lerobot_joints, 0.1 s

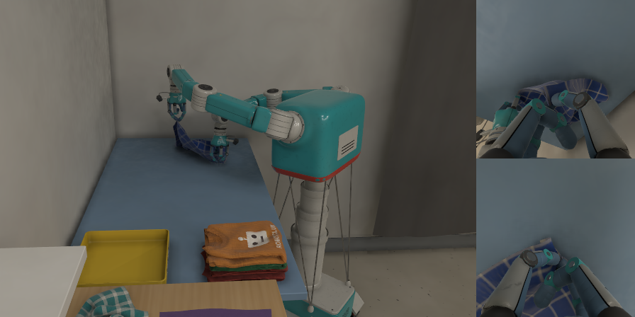R joints 93 -1 -82 53 96 -76 21, 438 135 12, -8 11 -99, 65 76 3, 0, tips 0 -3 120, -17 0 79, 0 10 123, -98 0 106. L joints 98 39 -72 47 95 -100 -121, 615 233 202, -1 1 -100, 87 49 -1, 0, tips 0 3 119, -17 0 79, 0 -9 123, -98 0 106. Torso joints 354. Base. Camera -705 1567 786, 54 -75 -38, -80 -60 4
{"right_j1.pos": 93.2, "right_j2.pos": -1.4, "right_j3.pos": -81.8, "right_j4.pos": 53.0, "right_j5.pos": 96.2, "right_j6.pos": -75.6, "right_j7.pos": 21.3, "right_grip.pos": 0, "right_thumb_x.pos": 0.0, "right_thumb_y.pos": -3.0, "right_thumb_z.pos": 119.8, "right_index_x.pos": -17.3, "right_index_y.pos": 0.0, "right_index_z.pos": 78.9, "right_middle_x.pos": 0.0, "right_middle_y.pos": 9.6, "right_middle_z.pos": 122.5, "right_ring_x.pos": -98.1, "right_ring_y.pos": 0.0, "right_ring_z.pos": 106.4, "left_j1.pos": 98.2, "left_j2.pos": 38.9, "left_j3.pos": -72.4, "left_j4.pos": 47.4, "left_j5.pos": 95.5, "left_j6.pos": -99.7, "left_j7.pos": -120.9, "left_grip.pos": 0, "left_thumb_x.pos": 0.0, "left_thumb_y.pos": 2.5, "left_thumb_z.pos": 119.4, "left_index_x.pos": -17.1, "left_index_y.pos": 0.0, "left_index_z.pos": 79.3, "left_middle_x.pos": 0.0, "left_middle_y.pos": -9.2, "left_middle_z.pos": 123.5, "left_ring_x.pos": -98.1, "left_ring_y.pos": 0.0, "left_ring_z.pos": 106.3, "t1.pos": 353.8, "forward.pos": 0.0, "left.pos": 0.0, "turn_left.pos": 0.0}

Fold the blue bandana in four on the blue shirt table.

{"right_j1.pos": 93.9, "right_j2.pos": -0.9, "right_j3.pos": -81.2, "right_j4.pos": 53.7, "right_j5.pos": 96.5, "right_j6.pos": -76.3, "right_j7.pos": 21.7, "right_grip.pos": 0, "right_thumb_x.pos": 0.0, "right_thumb_y.pos": 0.1, "right_thumb_z.pos": 118.0, "right_index_x.pos": -17.3, "right_index_y.pos": 0.0, "right_index_z.pos": 79.5, "right_middle_x.pos": 0.0, "right_middle_y.pos": 0.8, "right_middle_z.pos": 118.2, "right_ring_x.pos": -97.8, "right_ring_y.pos": 0.0, "right_ring_z.pos": 106.4, "left_j1.pos": 98.2, "left_j2.pos": 38.9, "left_j3.pos": -72.4, "left_j4.pos": 47.5, "left_j5.pos": 95.5, "left_j6.pos": -99.7, "left_j7.pos": -120.9, "left_grip.pos": 0, "left_thumb_x.pos": 0.0, "left_thumb_y.pos": 0.3, "left_thumb_z.pos": 118.3, "left_index_x.pos": -17.3, "left_index_y.pos": 0.0, "left_index_z.pos": 79.5, "left_middle_x.pos": 0.0, "left_middle_y.pos": -1.4, "left_middle_z.pos": 119.1, "left_ring_x.pos": -98.3, "left_ring_y.pos": 0.0, "left_ring_z.pos": 106.1, "t1.pos": 353.7, "forward.pos": 0.3, "left.pos": 0.0, "turn_left.pos": 0.0}
